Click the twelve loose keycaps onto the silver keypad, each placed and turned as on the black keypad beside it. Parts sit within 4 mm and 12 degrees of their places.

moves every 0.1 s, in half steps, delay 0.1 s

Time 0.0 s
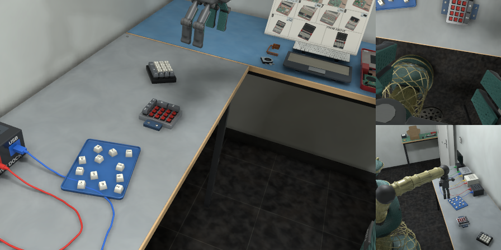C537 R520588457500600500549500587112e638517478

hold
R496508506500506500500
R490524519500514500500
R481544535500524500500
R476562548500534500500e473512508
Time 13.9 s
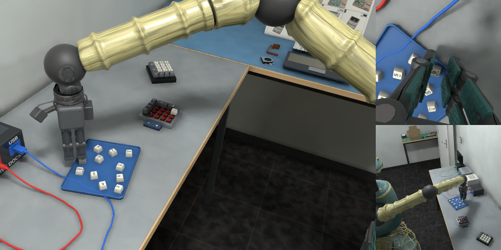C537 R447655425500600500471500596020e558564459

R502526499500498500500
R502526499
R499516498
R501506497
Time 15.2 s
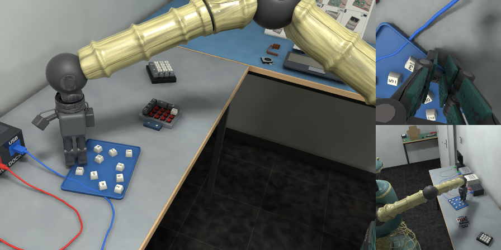C537 R448661425500600500470500595014e557566459

R501468502500502500500
R511468513500514500500
R522476528500528500500
R536480548500546500500e535470529
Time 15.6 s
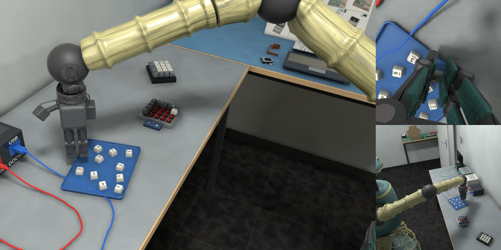C537 R449655427500600500477500597014e559563459

R547480566499562498500e547464538
R555482575499574498500e555456537
R559484580500580500500e555452532
R561488581500582500500e556454530
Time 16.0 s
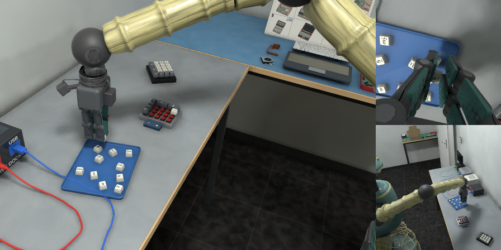C537 R460651442500600500526500597014e569555466

R559490582499580498500e554458524
R559492580499580498500e550460519
R559494580501582497500e551460517
R561496581502582499500e548462514
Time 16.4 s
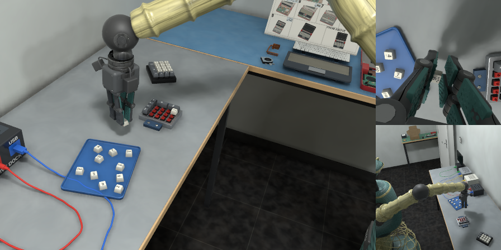C537 R473649460500600500577501564014e581545472

R561500581500582500500e547466510
R559502582499582498500e543468507
R557504581499580498500e536472505
R553506572501572497500e530476501
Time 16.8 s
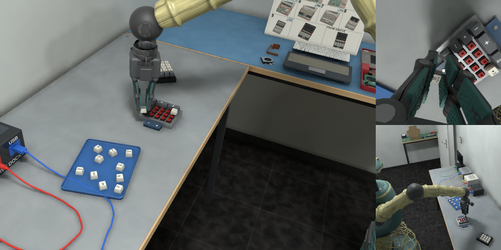C537 R486649478500600499600500507014e592537475

R544508560502560499500e523482500
R532508544502544499500e515488499
R522508528502528499500
R509506514500514500500
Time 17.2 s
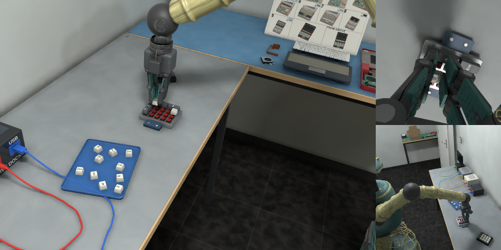C537 R495651490500600500594500467014e597533475

R503502503
hold
R499500498
hold
hold
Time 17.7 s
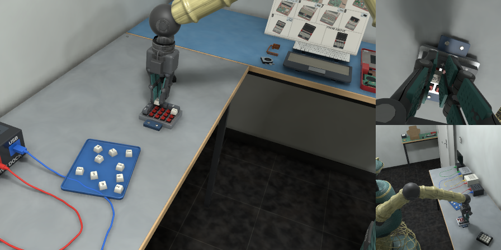C537 R496652491500600500593500464014e598533475

R499506498
R497512499
R497514499
R500512500
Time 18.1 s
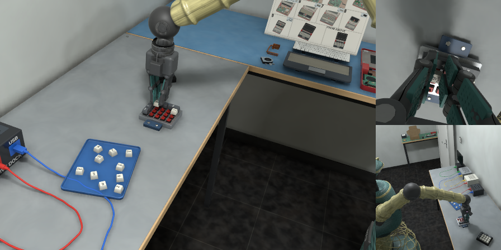C537 R495654491500600500593500464014e597533475

R500506500
hold
hold
hold
R499502498500500500510
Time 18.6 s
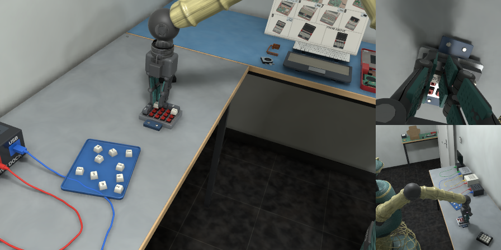C537 R495655491500600500593500464014e596534475

R499502498500500500506
hold
hold
R500502500500500500497
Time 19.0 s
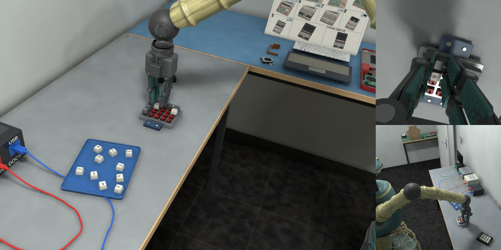C537 R495655490500600500593500464020e596534475

R500502500500500500490
R500500500500500500505
R499496498500500500509
R500490494
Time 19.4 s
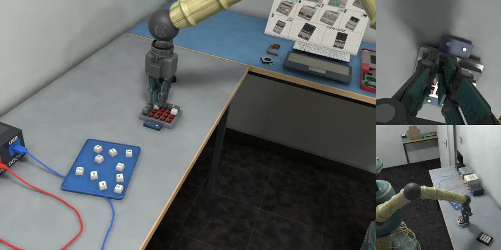C537 R495655490500600500593500464011e596534475

R501488476
R502490461
R502496461
R501502470e497494493
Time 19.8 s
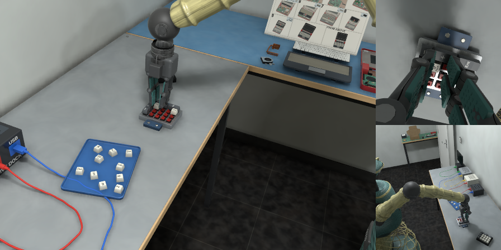C537 R496653486500600500593500463020e596532473

R502512484e496502501
R502520495e493508505
R501532497e491512504
R503538497e489514504
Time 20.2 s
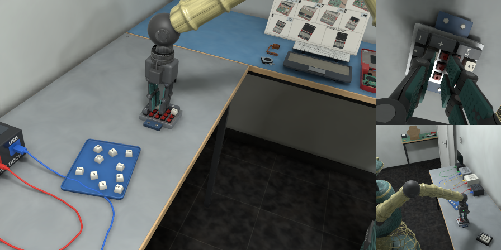C537 R496655482500600500593500463020e595531472

R507540495
hold
hold
R504500499
